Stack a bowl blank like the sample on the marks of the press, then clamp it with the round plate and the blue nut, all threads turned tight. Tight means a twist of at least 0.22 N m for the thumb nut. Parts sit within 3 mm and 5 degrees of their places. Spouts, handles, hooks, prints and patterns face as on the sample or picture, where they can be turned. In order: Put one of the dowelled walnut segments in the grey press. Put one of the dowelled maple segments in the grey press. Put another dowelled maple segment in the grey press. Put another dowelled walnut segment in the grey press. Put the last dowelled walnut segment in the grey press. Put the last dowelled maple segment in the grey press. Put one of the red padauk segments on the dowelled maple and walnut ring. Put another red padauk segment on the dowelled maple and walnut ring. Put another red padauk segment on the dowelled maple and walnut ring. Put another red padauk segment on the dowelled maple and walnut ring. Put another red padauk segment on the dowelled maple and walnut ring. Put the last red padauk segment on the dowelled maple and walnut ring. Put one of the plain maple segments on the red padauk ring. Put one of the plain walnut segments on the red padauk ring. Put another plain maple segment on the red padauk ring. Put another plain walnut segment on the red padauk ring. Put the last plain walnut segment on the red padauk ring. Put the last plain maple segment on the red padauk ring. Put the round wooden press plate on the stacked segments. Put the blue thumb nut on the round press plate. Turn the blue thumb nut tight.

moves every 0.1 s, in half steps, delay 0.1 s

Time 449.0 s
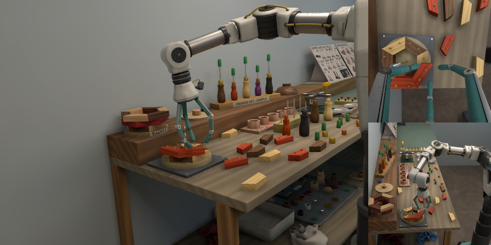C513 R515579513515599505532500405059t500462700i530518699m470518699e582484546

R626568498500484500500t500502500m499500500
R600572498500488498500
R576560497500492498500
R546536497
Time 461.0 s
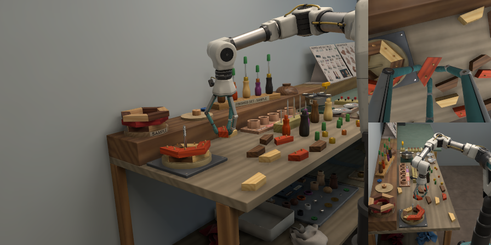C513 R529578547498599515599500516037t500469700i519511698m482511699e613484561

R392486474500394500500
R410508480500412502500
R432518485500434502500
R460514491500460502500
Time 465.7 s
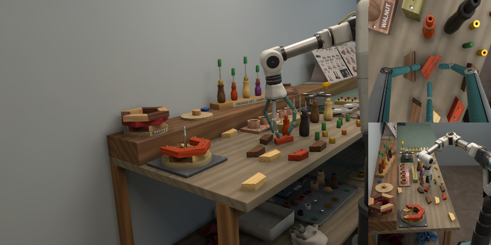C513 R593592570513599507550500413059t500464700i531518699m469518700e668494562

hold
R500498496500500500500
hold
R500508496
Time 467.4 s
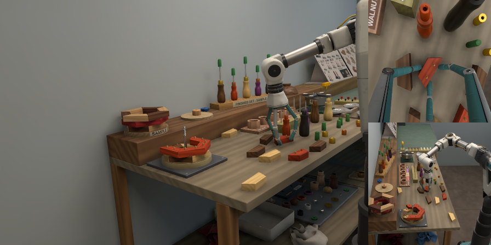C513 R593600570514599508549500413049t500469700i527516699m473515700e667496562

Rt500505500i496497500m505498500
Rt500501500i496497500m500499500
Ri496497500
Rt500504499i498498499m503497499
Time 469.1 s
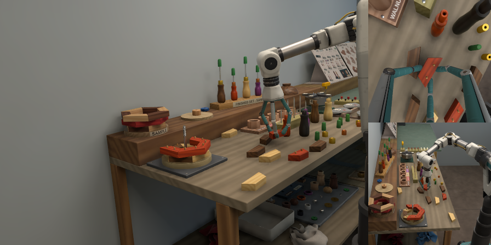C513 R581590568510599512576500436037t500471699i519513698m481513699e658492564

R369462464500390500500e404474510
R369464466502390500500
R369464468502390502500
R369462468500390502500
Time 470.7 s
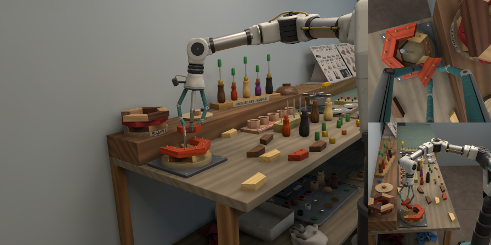C513 R496577550485599498486500599037t500470699i519513698m481513699e595493555

R472510492500472502500
R490502496
hold
hold
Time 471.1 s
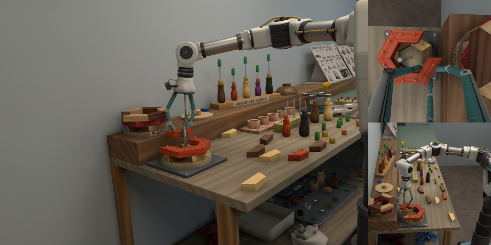C513 R492578549485599496474500597037t500470699i519513698m481513699e592495554

hold
R502510498500502502500
R504520498
R506528496
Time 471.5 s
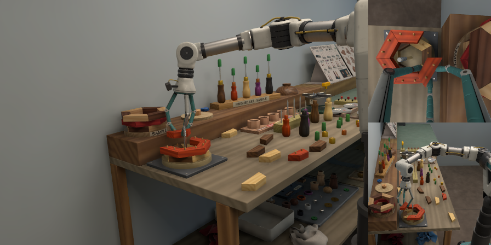C513 R492580549484599496475500597037t500470699i519513698m481513699e593496554

R504526496
R504522494e500510500
R502520496e496508498
R502522496
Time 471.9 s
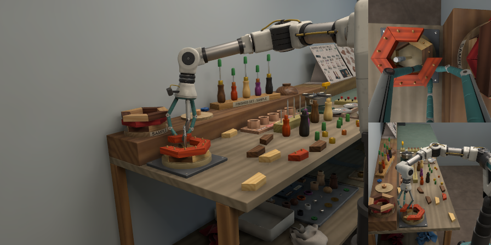C513 R493584549484599496475500597037t500470699i519513698m481513699e593498554

R500524496
R502520496
hold
hold
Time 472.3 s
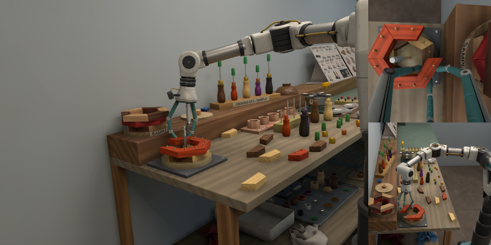C513 R493587549484599496475500597037t500470699i519513698m481513699e593499554

Ri495496499m506495498
hold
hold
R500498498t500505499i499497499m502497499
Rt500499500i502499500m499499500
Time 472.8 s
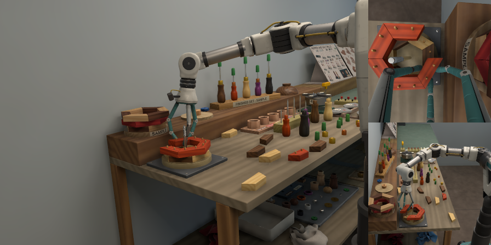C513 R493588549484599496475500597038t500469699i518514698m483514698e593499554

R500496498500500500500t500499500i502500500m498500500
R500490498t500498500i503500500m497500500
R500472496t500498500i503501500m496501500
R502446496t500497500i503501500m496501500
R514416494500498500500t500494500i509504501m490504501
R532402487500496498500t500496500
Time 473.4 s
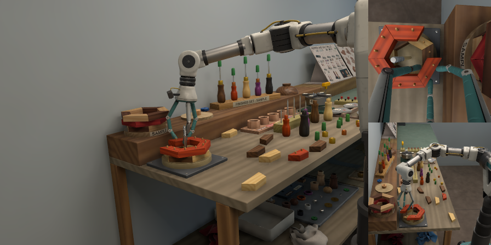C513 R493583549484599495475500597045t500466699i522515698m478515699e594496555

R574424479502490494500t500499500i507502501m493502501
R615458466504484488500
R649490459506480484500
R661502455506480484500e605480534
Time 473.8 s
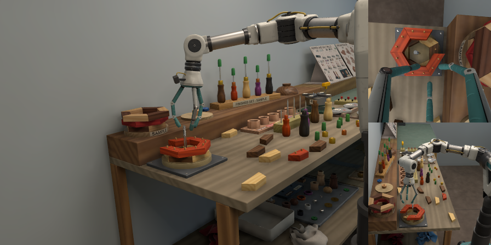C513 R505572545487599496470500595058t500464699i530518700m470518700e605490559

R663508455506480484500e605484530
R663510453506480484500e602486524
R661522453506478484500e598498520
R657534453506478484500e594504516
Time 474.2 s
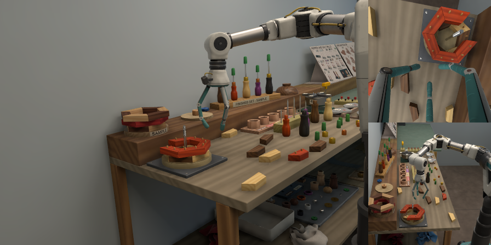C513 R532574539496600499459499591058t500464699i530518700m469518700e622487564

R655546453506480484500e588510512
R655550453506480484500
R655550455508480486500
R655550453508480486500
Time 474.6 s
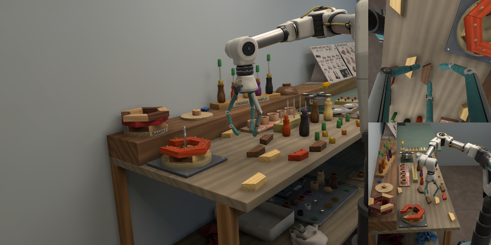C513 R562582531504600503447499585058t500464699i530518700m469518700e636489566

R649548455508482488500
R637544458508482488500
R613536466506486490500e564518497
R588526472504488492500e550510497
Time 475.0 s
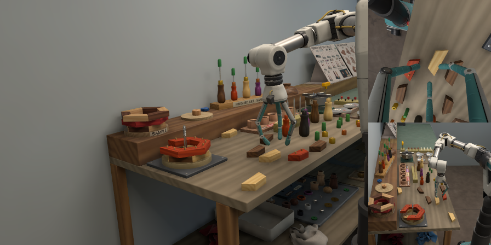C513 R585590525509599508439499579058t500464699i530518700m469518700e649493566

R554514481
R526506490502496496500
hold
hold
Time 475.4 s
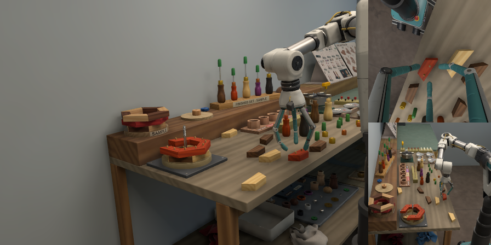C513 R592592523511599510436500577058t500464699i530518700m469518700e652493565

R500498496
hold
R502508496
R500524496
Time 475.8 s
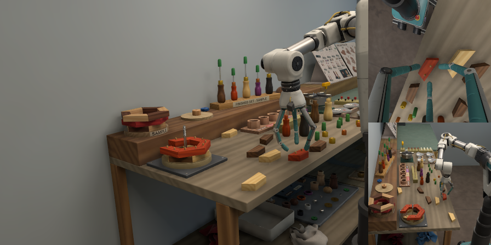C513 R592592523512599510436500577058t500464699i530518700m469518700e651493565

R502536496
R500540496
R500532496
R500520498
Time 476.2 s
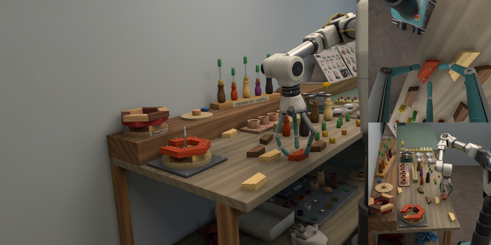C513 R592598523512599510436500577058t500464699i530518700m469518700e649496566

hold
hold
hold
hold
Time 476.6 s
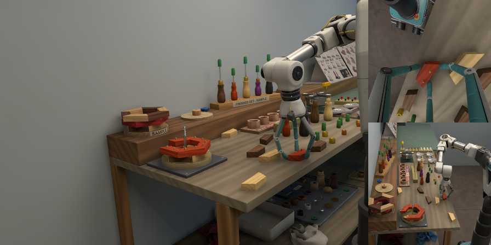C513 R592600523512599510436500577058t500464699i530518700m469518700e649496566

Rt500505500i496497500m505497500
hold
Rt500505500i495497500m505497500
Rt500505500i495498500m505497500
Rt500505500i495498500m505497500
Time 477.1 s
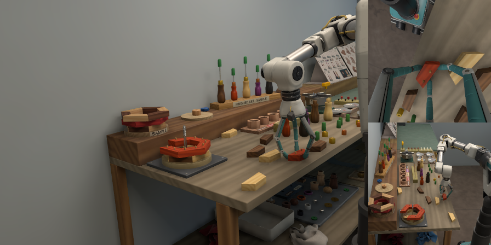C513 R592600523512599510436500577046t500470700i525515700m475514700e649496566

Rt500499500i495497500m501499500
Rt500499500i496496500
Ri495496500
Rt500502499i499498499m502498499
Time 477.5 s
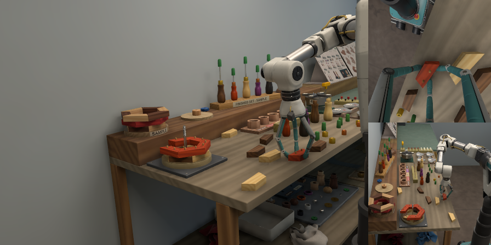C513 R592600523512599510436500577042t500468700i520513700m477514700e649496566

Rt500507498i495496498m507495498
Rt500510498i492494497m511494497
Rm508494498
Rt500509498i494493498m503495499
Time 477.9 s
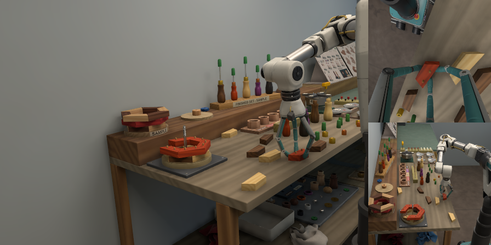C513 R592600523512599510436500577035t500470699i516512699m483512698e649496566

Rt500508498i497493498m501494499
R500496496
R500492496i498492498m500493499
R498480496
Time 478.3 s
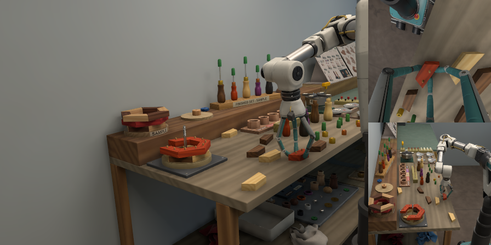C513 R592599523512599510436500577035t500469699i516511698m483511698e649496566

R496464498i499493499
R474450500500496500500
R438440503500490500500i500493499m500494499
R398438506500484500500e422464501
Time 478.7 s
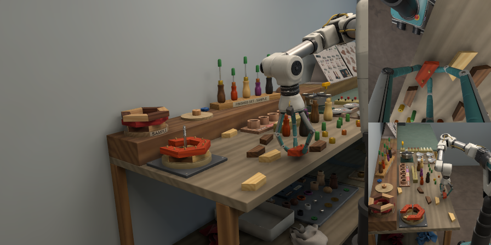C513 R587592524511599510434500575035t500468699i516511698m482511698e648494566

R368436508500480500500e396460498
R356436509500478500500e388458492
R352434509500478500500
R352434509500478500500
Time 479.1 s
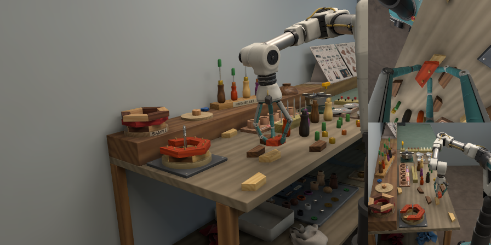C513 R567583526511599511426500568035t500468699i516511698m482511698e629487565

R352434509500478500500
R352434509502478502500
R352434509502478502500
R352434511502476502500
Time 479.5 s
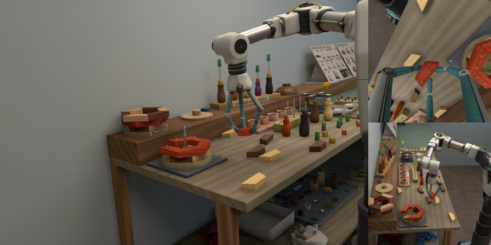C513 R539571528510599513418501557035t500468699i516511698m482511698e611483561

R352434511500476502500e399478456
R350436511500476502500e399478450
R352436509500478502500
R350450509500478502500
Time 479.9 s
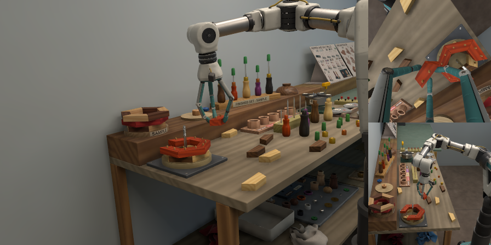C513 R515561530508599513411501546035t500468699i516511698m482511698e594479552

R348470509502476502500
R346500511502476502500
R348528511502476502500
R364556510502480502500
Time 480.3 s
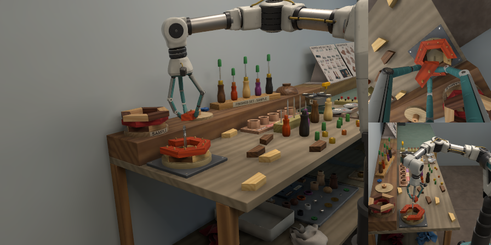C513 R490561532506599514406501533035t500468699i516511698m482511698e575482540

R386578508502482502500
R420586505502488502500
R456582503
R482564502
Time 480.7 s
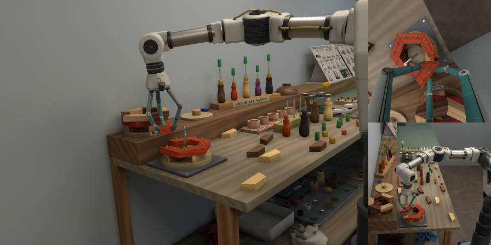C513 R477573533505599514404501527035t500468699i516511698m482511698e562492527

hold
R500514500
hold
R502500496500498502500
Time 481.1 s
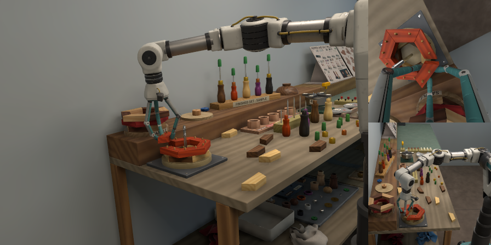C513 R476578534505599515404500527035t500468699i516511698m482511698e562495527

hold
hold
hold
R500508496502500498500
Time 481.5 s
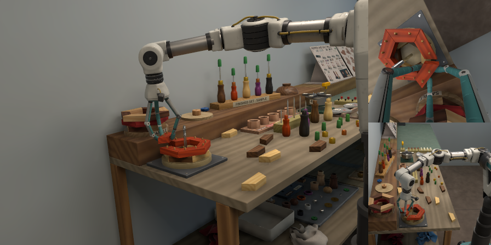C513 R476578534504599515404500526035t500468699i516511698m482511698e562495528

R500520496504500496500
R502528496
R506528496
R506522496
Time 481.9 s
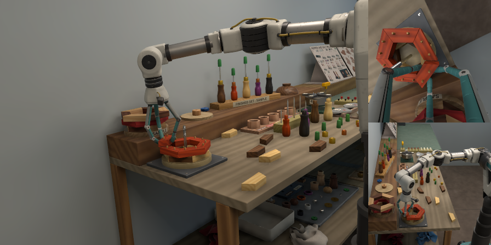C513 R476582534506599516404501526035t500468699i516511698m482511698e561497526

R506518498
R502522498
R502524498
R502520496
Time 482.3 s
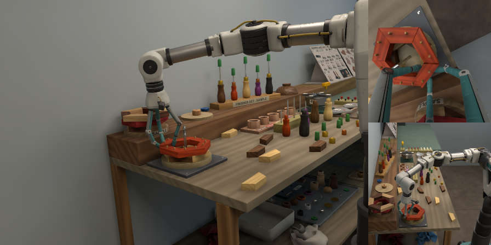C513 R477586534506599516404501526035t500468699i516511698m482511698e561499526

hold
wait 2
Rt500505499i500496500m500497500
R500500498t500499500i500500501m501500500
Ri501500500m499500500
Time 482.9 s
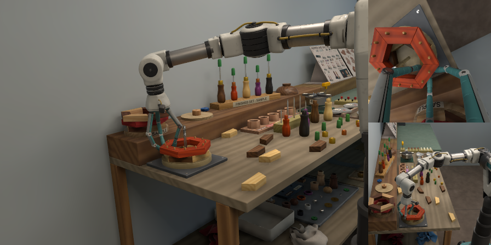C513 R477587534506599516404501526036t500467699i516511699m482511698e561500526

R500494496t500499500i502501500m498501500
R502474496t500498500m497501500
R502448496t500498500i503501500m497501500
R506412492500502500500t500494500i511505500m490505500
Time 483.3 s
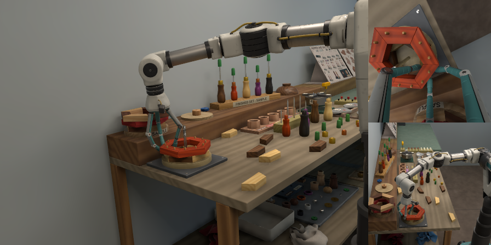C513 R477585534506599516404501526041t500465699i518512699m480512698e561498527

R518390484500504500500t500496501i512505501m490505501
R545388459496510500500t500499500
R577400433494514502500t500503500e557430557
R602418410490518502500i502501500m499501500e571436567
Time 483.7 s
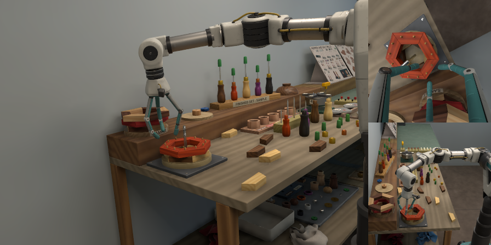C513 R480570530506599515404501529058t500462699i529517699m470517699e567488532

R614436400490520504500
R618474396488522504500
R618510396488522504500m499500500
R616546398488522502500
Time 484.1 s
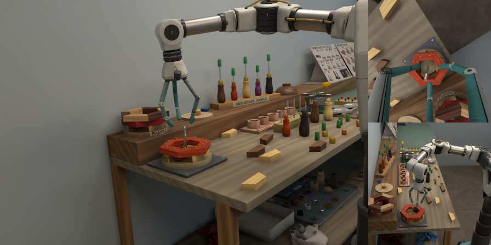C513 R501562513503600509409499541059t500464699i531518699m469518699e579481543

R614566398488522502500
R612576400490522502500e539532535
R612580400490522504500e535534531
R612578402490520504500e528532526
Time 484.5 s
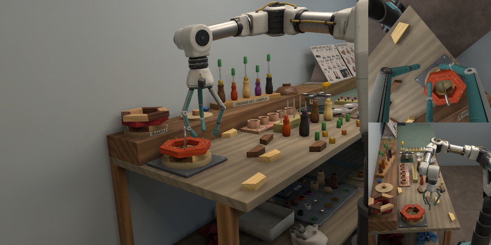C513 R517572498502600504414500550059t500464699i531518699m469518699e586485549

R612580402490520506500e522538520
R606576406490520506500e518538518
R599568414492518506500
R581554427492516504500
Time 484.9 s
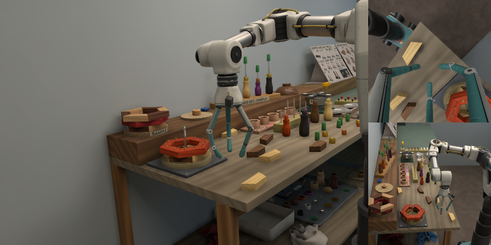C513 R534585483498600499420499560059t500464699i531518699m469518699e588491551

R563542443494512502500
R537526465
hold
hold
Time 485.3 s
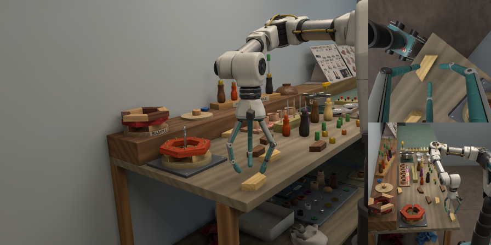C513 R544592474497600496424500565059t500464699i531518699m469518699e588494551

R502500496
hold
hold
R500514496
R500532496
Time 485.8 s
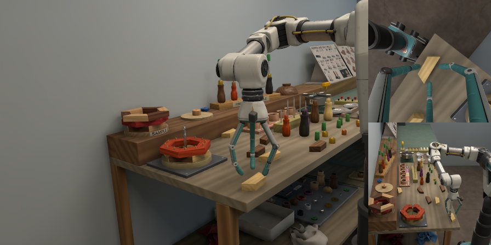C513 R544593474497600496424500565059t500464699i531518699m469518699e587495551

R502542496
R502542498
R502528498
hold
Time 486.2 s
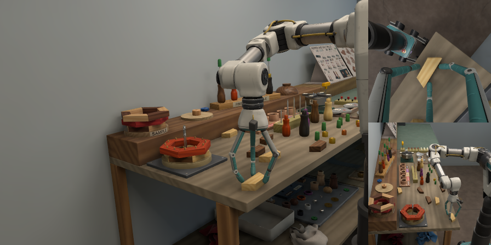C513 R545599474497600496424500565059t500464699i531518699m469518699e587499551

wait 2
R500498496
hold
Rt500505500i496497500m504498500
hold
Rt500505500i496497500m504498500
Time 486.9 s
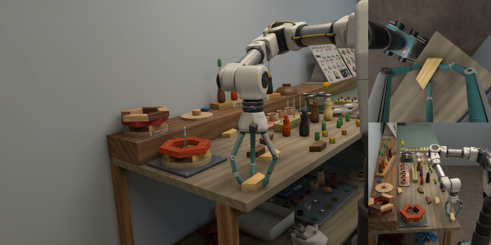C513 R544600474497600496424500565054t500467699i529517699m471517699e586499551

Rt500505500i496498500m504498500
Rt500505500i496498500m504498500
Rt500499500i496498500m504497500
Rt500499500i501500500m504497500
